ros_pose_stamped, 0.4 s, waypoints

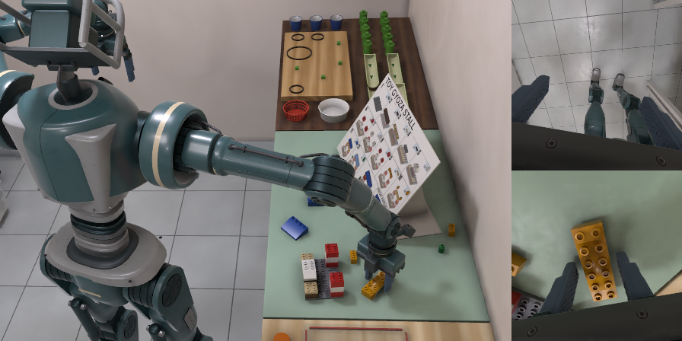R 215 -627 22, 0 -1 -100, -40 -92 1, 47. L 428 213 353, 0 0 -100, 0 -100 0, 110. Base. Camera -784 -781 1257, 69 32 -65, 38 -92 -6
right_pose: {position: {x: 0.2148, y: -0.6273, z: 0.0224}, orientation: {x: 0.979, y: -0.203, z: 0.002, w: 0.004}}
right_gripper: {position: 0.0475}
left_pose: {position: {x: 0.4283, y: 0.2131, z: 0.3533}, orientation: {x: 1.000, y: 0.000, z: 0.000, w: 0.001}}
left_gripper: {position: 0.1100}
base: {forward: 0.0000, left: 0.0000, turn_left: 0.000}

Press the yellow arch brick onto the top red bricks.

right_pose: {position: {x: 0.2148, y: -0.6271, z: 0.0185}, orientation: {x: 0.979, y: -0.203, z: 0.002, w: 0.004}}
left_pose: {position: {x: 0.4286, y: 0.2133, z: 0.3532}, orientation: {x: 1.000, y: 0.000, z: 0.000, w: 0.001}}
base: {forward: 0.0002, left: 0.0001, turn_left: 0.000}
